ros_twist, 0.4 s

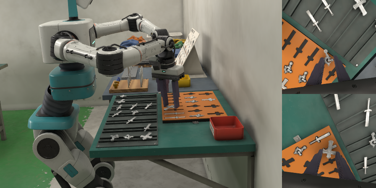R 469 -232 856, 8 10 -99, -76 65 1, 43. L 460 24 855, -1 0 -100, -67 75 0, 32. Base. Camera 316 -1655 1291, 2 97 -26, 100 -4 -6

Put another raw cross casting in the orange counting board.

right_twist: {linear: {x: 0.288, y: 0.087, z: 0.000}, angular: {x: 0.01, y: 0.01, z: -1.39}}
right_gripper: {position: 0.033}
left_twist: {linear: {x: 0.206, y: 0.046, z: 0.001}, angular: {x: 0.01, y: 0.00, z: -1.20}}
left_gripper: {position: 0.025}
cmd_vel: {linear: {x: 0.000, y: 0.000}, angular: {z: 0.000}}
